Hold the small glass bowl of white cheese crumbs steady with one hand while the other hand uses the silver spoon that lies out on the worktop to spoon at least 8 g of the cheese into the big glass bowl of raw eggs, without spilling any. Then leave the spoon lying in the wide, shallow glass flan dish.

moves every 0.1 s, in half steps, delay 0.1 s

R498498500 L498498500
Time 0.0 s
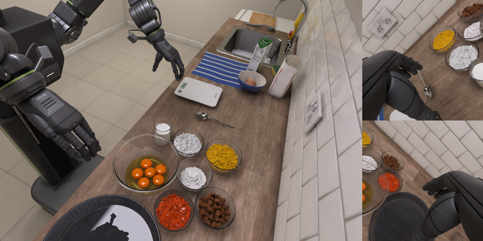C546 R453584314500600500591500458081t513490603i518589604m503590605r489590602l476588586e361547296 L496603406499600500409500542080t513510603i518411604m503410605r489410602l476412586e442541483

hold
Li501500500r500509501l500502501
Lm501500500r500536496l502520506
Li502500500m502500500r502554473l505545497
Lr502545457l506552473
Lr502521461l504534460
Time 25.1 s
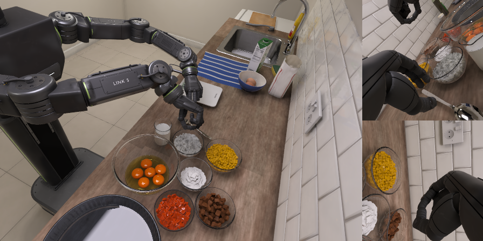C546 R520616350514578439599491512000t514533589i516541591m505537553r491536547l482535543e422584341 L521638402507591459480542589023t513479605i520442606m506443606r492466556l482467551e458604489

Rt500501500i500499499m500500501r500499500l500499500
R496496499t501500500m500500502r500499502l500499501 L495498497
Rm500499504r500499503l501499502
Rl501499502 L498498498
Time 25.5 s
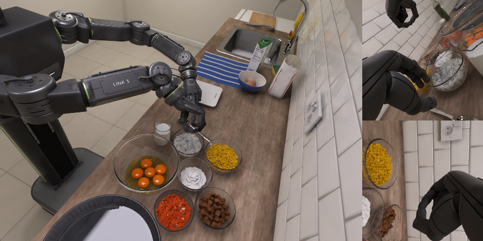C546 R521616348515577438599490511000t515532590i516542591m505537555r491535549l482534544e422584341 L520638401508590457481544588023t513479605i520442606m506443606r492466556l482467551e458605489

Rr500500502 Lt500501500i500499500m500498500
Rm500500501l500500501 L498500498502496502500t500507500i500493500m500492500
Rm500500501r500500501l500500501 L498502500505492503500t500513500i500488500m500487500
L500504500509484504500t500517500i500484500m500484500
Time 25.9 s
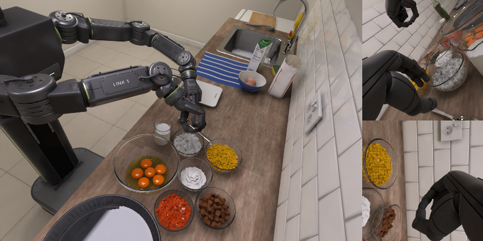C546 R521616348515577438599490511000t515532590i516542591m505537556r491535550l482534546e422584341 L520638400508590458479543588035t513484605i520436606m506436606r492466556l482467551e459605489

L500508500514478507500t500518500i500483500m500483500
L502508498516474509500t500518499i500482499m500482499
R495500497 L502510500519472510500t500515498i500488499m500485499
Rt500502500 L504510499519470510500i500491498
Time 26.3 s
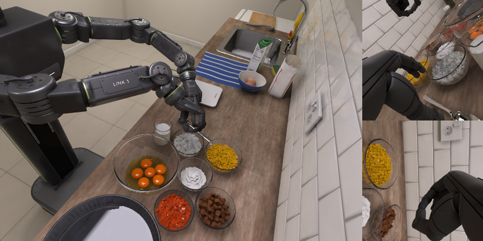C546 R521616348515577438599490511000t515532590i516542591m505537557r491535551l482534546e422584341 L521640401509593465468536588074t513504605i520417606m506417605r492466556l482467551e459602489

L504512499519470510500t500505499
R496498499 L504512499519470510500
Rt500502499 L503512497519470510500
L504510499519470510500
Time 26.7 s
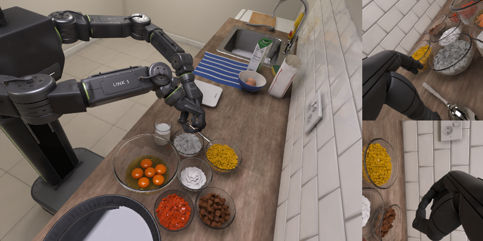C546 R521616348515577438599490511000t515533590i516542591m505537557r491535551l482534546e422584341 L522642401507597478450523584080t513511603i520411604m506411605r492466556l482467551e460597487

L504510499518470508500
L504510499518470508500e514478472
L504510499518470508500e514480470
L504512499519470510500e517478465
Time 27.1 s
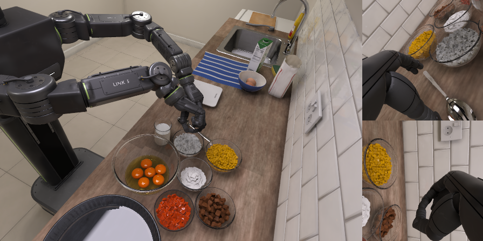C546 R521616348515577438599490511000t515533590i516542591m505537557r491535551l482534546e422583341 L523645402505599489436512576080t513511603i520411604m506411605r492466556l482467551e462594484

L506512499519470510500e516484464
L504510499516476507500e515490468
L502506500513482505500e510496473
hold
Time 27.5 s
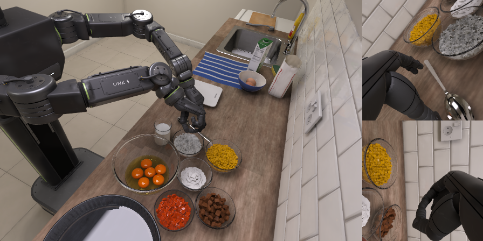C546 R521616348515577438599490511000t515533590i516542591m505537557r491535551l482534546e422584341 L524646402501600498426503568080t513511603i520411604m506411605r492466556l482467551e464592480

L498500498504494501500
hold
hold
Rt500501499
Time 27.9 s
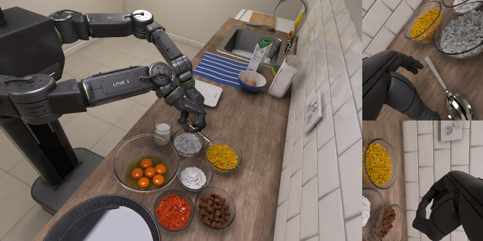C546 R521616348515577438599490511000t515533590i516542591m505537557r491535551l482534546e422584341 L525647402500600500424500565080t513511603i520411604m506411605r492466556l482467551e464591478

hold
R494498499t500499500i500500499m500500501 L497504495
R490498502502500500500t500494501i499508501m500500502r500500502l500500501 L501516485502498498500
R485498505506502501500t499489502i498516501m500500504l500499504 L503530475503494497500
R477498509513502501500t499487502i498518501m500500504 L506542464505492495500
R471500515516504500500t499489501m500499503r500500502l501499502 L505548466505492495500
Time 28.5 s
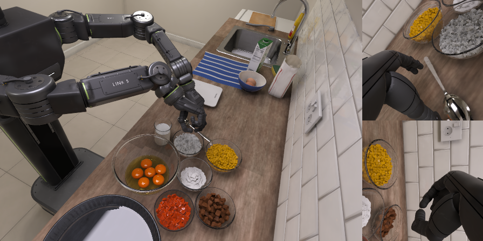C546 R520616349514578439599490511007t514525591i515553592m505537560r491535552l482533548e422583340 L525650400501600501423500564080t513511603i520411604m506411605r492466556l482467551e466593475

R463500518521504502500m500500502l501500501 L503546475
R458500524523504501500t500498499 L499538488
R456498524525504501500r500500501 L497532495
R457498526525504501500t500500499e489494468 L498524498
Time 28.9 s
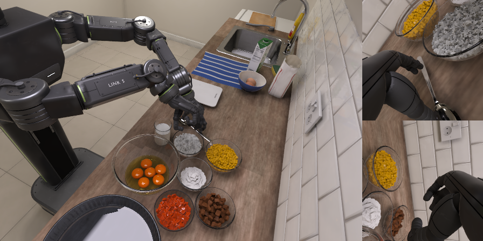C546 R515616352513584447599490508019t514517591i514562592m505536562r492535554l482533550e420583334 L526657396503600503421500561080t513511603i520411604m506411605r492466556l482467551e467596471

R456498524525504503500r500499501e487484470 L498518498
R456500524525504503500e488476474 L494512501
R456500524525504503500e486474474 L489506507500504500500
R456500524525506503500e487478476 L481502517502510500500m500500501
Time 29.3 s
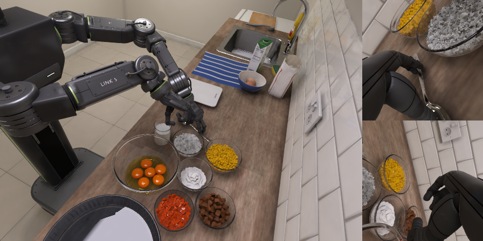C546 R508616357511590459599489504019t514517590i514562592m505536562r492534555l482533550e418580329 L526660396503600503421501561080t513511603i520411604m505410604r492466556l482467551e466597471

R458500524525506503500e487482476 L473502526502520502500
R458500524525506503500e487480478 L465502536502528502500
R458500524525504503500e484482475 L458502540500534502500m500505502
R456500524525504503500 L454502543500538502500m500507502
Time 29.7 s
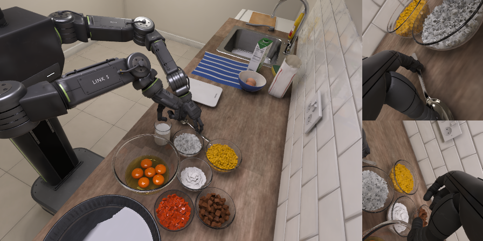C546 R503617361510595470599490501019t514517590i514562592m505536562r492534555l482533550e416577325 L523660399504600503426501568080t513511603i520411604m505406604r492466556l482467551e465597475

R456500524525504503500 L452502543500540502500m500508502
R458500524525504503500 L454502541502542502500
R458502524525504503500 L454502541502542502500m500508501
R458502524525504503500 L453502539502544502500m501508501
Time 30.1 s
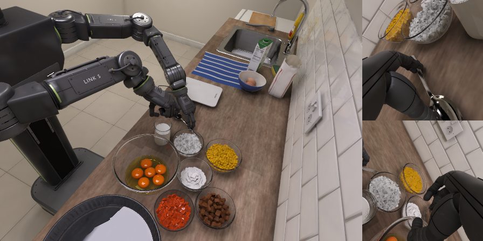C546 R496617365508598483600491497019t514517590i514562592m505536562r492534555l482533550e413576321 L517660406505600502442501581080t513511603i520411604m505407605r492466556l482467551e462596484

R458502524525504501500e487502476 L453502539502544502500m501508501
R458502524523504501500e485492479 L453502539502544502500
R462500521521504502500e486486483 L453502539502544502500
R467500518517504502500e489488488 L455504539502542502500
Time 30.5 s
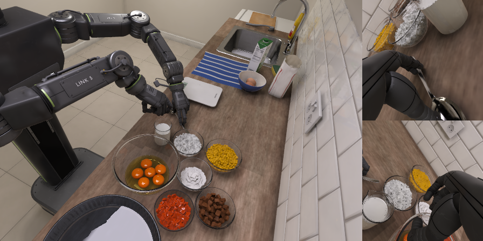C546 R489618370507600497599492493019t514517590i514562592m505536562r492534555l482533550e410576316 L509660412505600501465501594080t513511603i520411604m505411605r492466556l482467551e457597493

R476500512515502503500 L455504539502542502500
R483500508 L455504539503542503500m501504501
L457504538503542503500
L462504533503536503500m502503501
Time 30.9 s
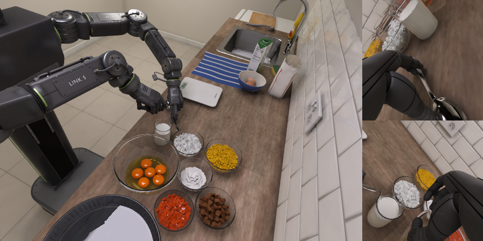C546 R485618373506600504599494492019t514517590i514562592m505536562r492534555l482533550e409575315 L503660418506600500487501599080t513511603i520411604m505412605r492466556l482467551e454598498

L469504527502528502500m502503502
L477504517502520502500
L486502511
L493500506m502504501
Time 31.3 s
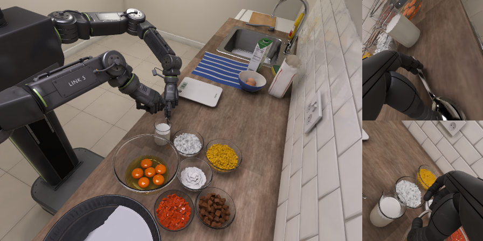C546 R485618373506600505600494492019t514517590i514562592m505536562r492534555l482533550e409575315 L499660422505600498502501600080t513511603i520411604m505410606r492466556l482467551e452598500

L495496503
L496488501
L496476501
L496462499m500501500e502484500
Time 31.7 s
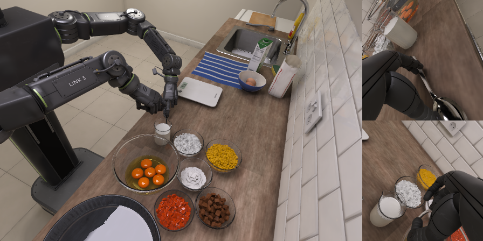C546 R485618373506600505600495492019t514517590i514562592m505536562r492534555l482533550e409575315 L498659423504600499503501600080t513511603i520411604m507413606r492466556l482467551e452598500

L496450499m499498499e500478502
L496446499m499497499
L498448498m499497499
L498460498
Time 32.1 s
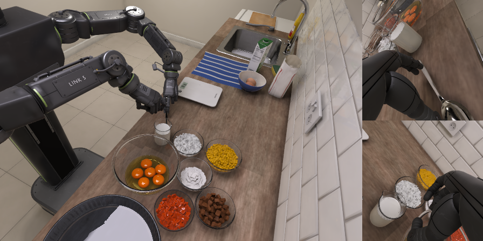C546 R485618373506600505600494492019t514517590i514562592m505536562r492534555l482533550e409575315 L498652423504600500503500600080t513511603i520411604m506412606r492466556l482467551e452595501

hold
hold
hold
hold
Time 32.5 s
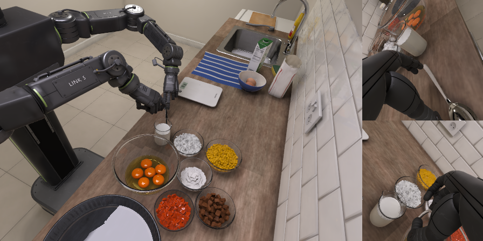C546 R485618373506600505600495492019t514517590i514562592m505536562r492534555l482533550e409575315 L498648423504600500503500600080t513511603i520411604m506410605r492466556l482467551e451594501

R499506506 L503490505500498500500t500497501i500506501m500503500
R503514516 L513480513500494500500t500492501i500512501m500508500
R511528532502496500500 L529462528500486500500t500488501i500515501m500512500
R519538549502492498500 L544452541500480500500t500489500i500512500m500512500
R526548562502490498500 L561448554500472502500t500489500i500512500m500512500
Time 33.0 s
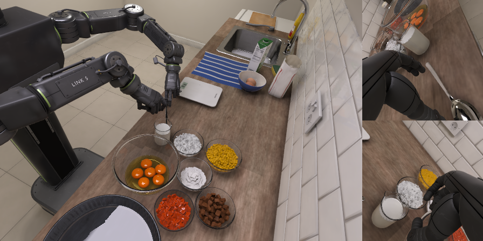C546 R487621376506600505600495492019t514517590i514562592m505536562r492534555l482533550e412578318 L501645425504600500499500600066t513501605i520424605m506420605r492466556l482467551e451593502

R528554572502490498500 L573450562500466502500t500488500i500512500m500512500
R530556577502490500500 L583456568501462504500t500486500i500512500m500512500
R530556579502490500500e536534572 L587460569500460502500t500488500i500507500m500512500
R530558577502490498500e532540571 L587462571498460502500t500490500i500505500m500510500
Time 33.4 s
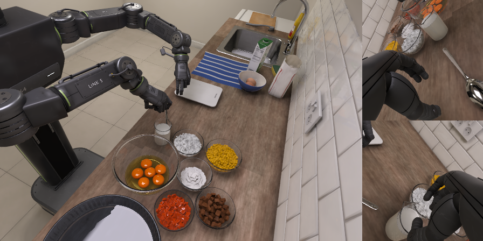C546 R492629387506600506600494498019t514517590i514562592m505536562r492534555l482533550e418583327 L513637435502600500481500598038t513487605i520439605m506435605r492466556l482467551e451591502

R529560574503490495500e529562567 L583464568498462502500t500497500i500503500m500505500
R523566569503488495500e522588561 L568472557500468502500t500497500m500503500
R520572563505490497500e515590556 L550478540500476502500t500498499i500502499m500502499r500500499l500500499
R514578554505490497500 L528486523t501488497i499507498m500507498r500500498l500500498
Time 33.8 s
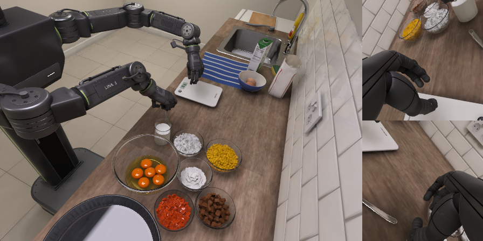C546 R497639399506599508600493504019t514517590i514562592m505536562r492534555l482533550e421594337 L526632446500600500462500593026t513481605i520442605m506442605r492466556l482467551e453590500

R510578545505492497500 L512492510500492500500t500499500i500501500m500501500r500500499l501500500
R503566534503494497500 Lt500493498i500503499m500503499r500500499l501500499
R500550520504496499500 Lt499504501i501497501m500497501r500500501l500500501
R498530511e497532515
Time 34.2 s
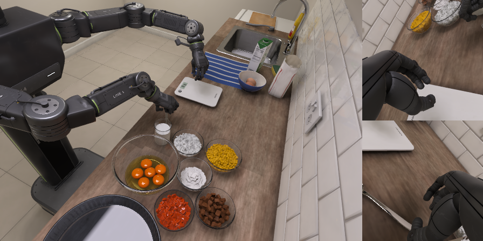C546 R499651406507599510599492508019t514517590i514562592m505536562r492534555l482533550e422603343 L529631448500600500458500591016t513474603i520446604m506446604r492466555l482467549e453590499

Re498520509 Li500497501
Lt500502501
L496498499
hold
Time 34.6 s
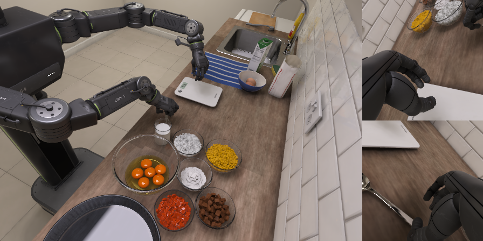C546 R499654407507599511599492509019t514517590i514562592m505536562r492534555l482533550e422605344 L529631448500600500458500591022t512478604i520443605m506443605r492466555l482467550e453590499

hold
R496510499500498498500
R495524497
R497538497500496498500
R497542497
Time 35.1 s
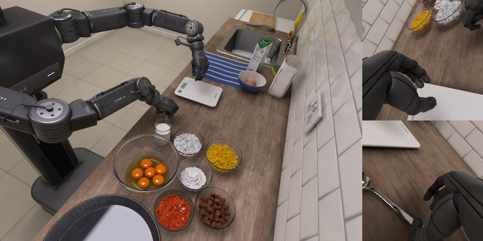C546 R499656407507599511599492509019t514517590i514562592m505536562r492534555l482533550e421607344 L529631448500600500458500591022t512478605i520443605m506443605r492466555l482467550e453590499

R498540498e494536512
R496536499e492538510
R496526499e494532510
R498520498
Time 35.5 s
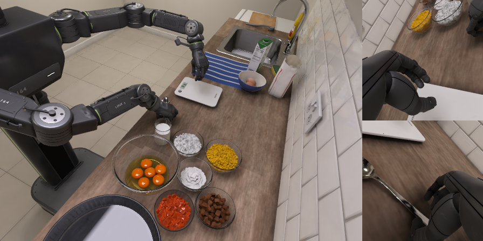C546 R499663407507599511599492511019t514517590i514562592m505536562r492534555l482533550e420612344 L529631448500600500458500591022t512478605i520443605m506443605r492466555l482467550e453590499

R498514498
R498510498
hold
hold
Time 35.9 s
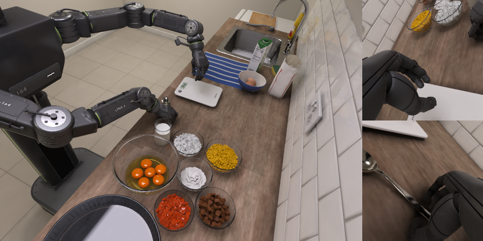C546 R499665407507599511599492511019t514518590i514562592m505536562r492534555l482533550e420613345 L529631448500600500458500591022t512478605i520443605m506443605r492466555l482467550e453590499

R498504498
Rt500499501
hold
Rt500499502
R498502498
R496500499
R494498499t501504501i501494500
hold
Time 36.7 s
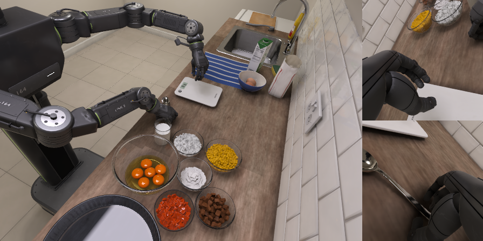C546 R499665407507599511599492511017t514518590i514561592m505536562r492534555l482533550e420613345 L529631448500600500458500591022t512478605i520443605m506443605r492466555l482467550e453590499

Rt501504500
Ri500494500
R498500498t500502500i500495500
Rt500502500i500495499
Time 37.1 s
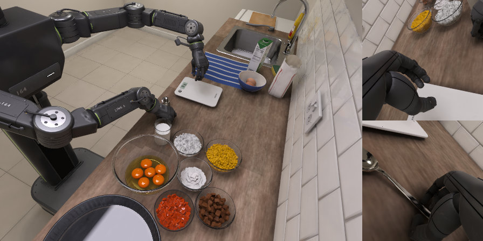C546 R498665407507599511599492511010t514522590i515554592m505536562r492534555l482533550e420613345 L529631448500600500458500591022t512478605i520443605m506443605r492466555l482467550e453590499

Rt500503500i501494499
Rt500504500i501495500
Rt500504500i500495500
Rt500504500i500495500
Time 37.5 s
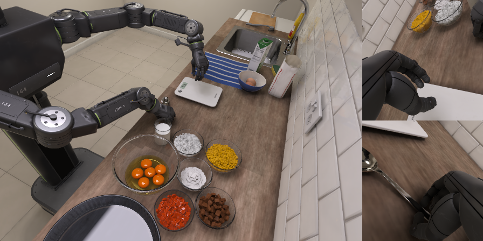C546 R498665407507599511599492511003t514526590i516547592m505536562r492534555l482533550e420614344 L529631448500600500458500591022t512478605i520443605m506443605r492466555l482467550e453590499

Rt500499500i500499500
Rt500501499i500497498m500500499l500500499
Rt501503498i501496497m500500497r500500497l500500498
hold
Rt501504499i501496499m500500497l501500498
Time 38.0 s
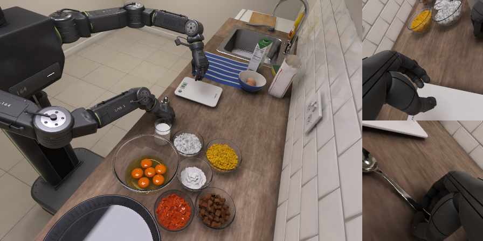C546 R499665407507599511599492511002t515527590i516546591m505536560r492534554l482533549e420614344 L529631448500600500458500591022t512478605i520443605m506443605r492466555l482467550e453590499

Rt500504499m500500497r500500498l501500498
Rr500500498
Rm500500497r500500498l500500498
hold
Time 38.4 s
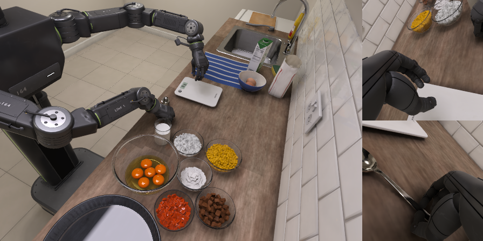C546 R498665407507599511599492511001t515527590i516546592m505537557r492534551l483533546e420613344 L529631448500600500458500591022t512478605i520443605m506443605r492466555l482467550e453590499

Ri500496498m500500498r500501498l500501498
Rt500505498i500495497m500501498
Rt500507497i501493496
R498498498r500501498l500501499
R498496498t500505499i501494498
R498494498t501504499i501496498m500500501r500501500
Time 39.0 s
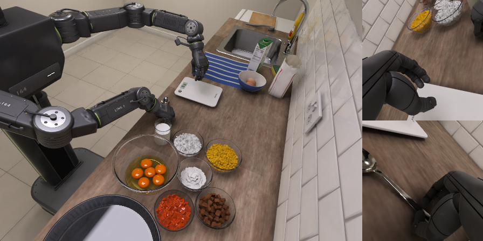C546 R498665407507599511599492511001t514528589i516545591m505538554r492535548l482534544e420613344 L529631448500600500458500591022t512478605i520443605m506443605r492466555l482467550e453590499

R496492499m500500502r500500502l500500501
R496488499
R496480499
R496474499
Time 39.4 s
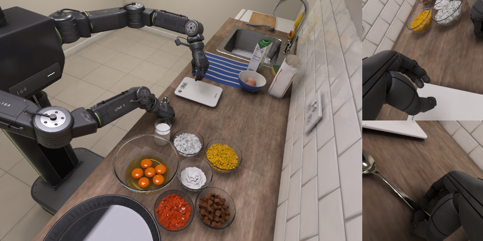C546 R498664407507599511599492511001t515527590i516544591m505537555r492535549l482534544e420613344 L529631448500600500458500591022t512478605i520443605m506443605r492466555l482467550e453590499

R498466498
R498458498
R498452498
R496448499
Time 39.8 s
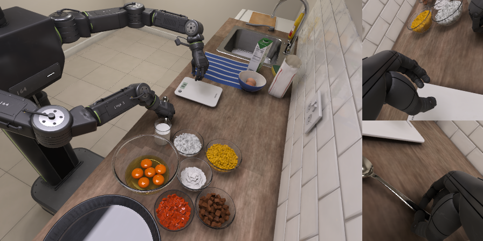C546 R498659407507599511599492511001t515527590i516544591m505537556r492535550l482534545e420611343 L529631448500600500458500591022t512478605i520443605m506443605r492466555l482467550e453590499

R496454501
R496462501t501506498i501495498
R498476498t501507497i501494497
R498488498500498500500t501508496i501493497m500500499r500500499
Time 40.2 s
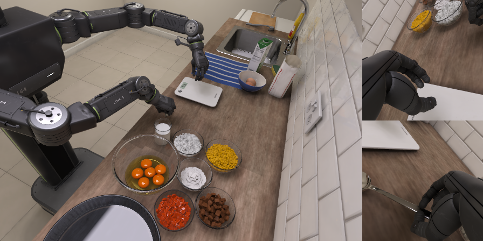C546 R498652407507599511599492510001t515527591i517545592m505538556r492535550l482534545e421607342 L529631448500600500458500591022t512478605i520443605m506443605r492466555l482467550e453590499

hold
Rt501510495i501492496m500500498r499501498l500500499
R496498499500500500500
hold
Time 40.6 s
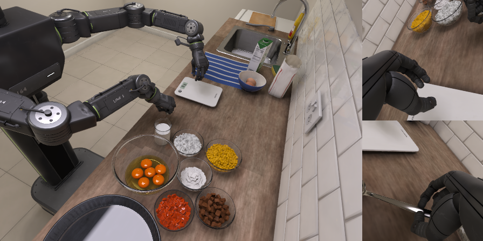C546 R498651407507599511599492511000t515531589i519541590m505538554r491536548l482534544e421607342 L529631448500600500458500591022t512478605i520443605m506443605r492466555l482467550e453590499

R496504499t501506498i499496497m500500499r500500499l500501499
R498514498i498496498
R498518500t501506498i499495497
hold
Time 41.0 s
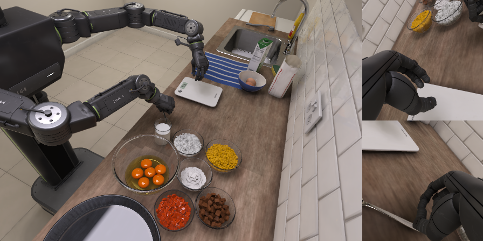C546 R498652407507599511599492511000t514533589i516541591m505538553r491536547l481535543e421608343 L529631448500600500458500591022t512478605i520443605m506443605r492466555l482467550e453590499

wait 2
Rt501502500i500498499m500501498r500501499l500500499
Rt501501501i500500501m500501499
Rt501496506i499509509m500498507
Rt500480514i498524515m499500528r500500501l500500501
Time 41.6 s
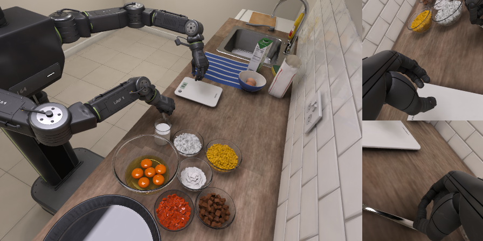C546 R498653407507599511599492511000t514532590i516542592m505538552r491537546l481535542e421608343 L529631448500600500458500591022t512478605i520443605m506443605r492466555l482467550e453590499

Rt497465514i501541512m499525549r500498505l500500502
Rt498466508i503538504m500547544l501499503
Rt500478501i505524498m501546525r500498506l501497505
Rt500488498r500499504l501498505
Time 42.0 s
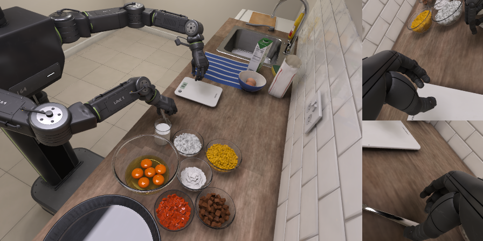C546 R498653407507599511599492511064t513498605i517584606m504567604r491535551l481535545e421608343 L529631448500600500458500591022t512478605i520443605m506443605r492466555l482467550e453590499

Rt500493498i502503499m500515500r500499504
Rt499496499r500500502
Rl500500501
hold
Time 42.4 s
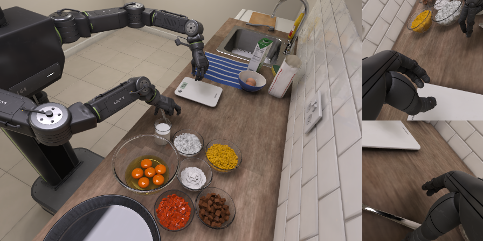C546 R498653407507599511599492511081t513490603i520589605m505588605r492534555l482533549e421608343 L529631448500600500458500591022t512478605i520443605m506443605r492466555l482467550e453590499

R494494499502502502500t500510501i500495501m500495500 Lt500505500i500495500m500495500
R489484498510510506500t500512501i500490501m500489500 Lt500511500i500489500m500489500
R483474498519518512500t500512501i500489500m500488500 Lt500516500i500485500m500485500
R479466497526524517500t500512500m500488500e498486482 Lt500518500i500483500m500483500
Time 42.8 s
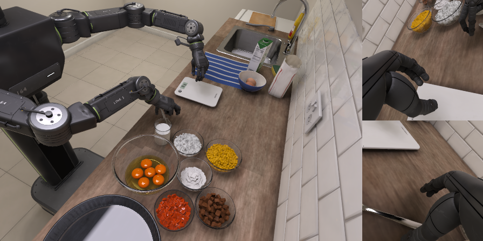C546 R498652407505599515600494507066t513501605i520578606m505580605r492534555l482533549e421608342 L529631448500600500458500591041t512487605i520433605m506433605r492466555l482467550e453590499

R474462495531528520500t500512500i500492499m500488500e499478478 Lt500518500i500482500m500482500
R472460494531530522500t500512500i500489500m500488500e501466475 Lt500518498i500483499m500482500
R472464494534532523500t500510500i500488500m500488500e498468474 L495498497
R470470494534532523500t500504500i500490500m500495500 L491500496
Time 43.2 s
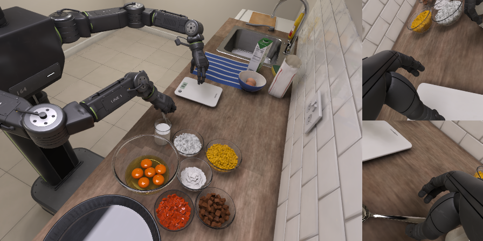C546 R494646407498595531599505491039t513514605i520567605m505565606r492534555l482533549e421604338 L529631448500600500458500591080t512508604i520412605m506412605r492466555l482467550e453590499

R472476494534532523500t500503500i500495500m500495500e494488475 L484504491
R470478494534530523500t500499500i501500500m500499500e494486473 L474508485
R472480494533530521500t500505499i500498500m500496499e494490475 L467512479500502498500
R470484494533530521500t500500499i500499500m500499500 L457514473
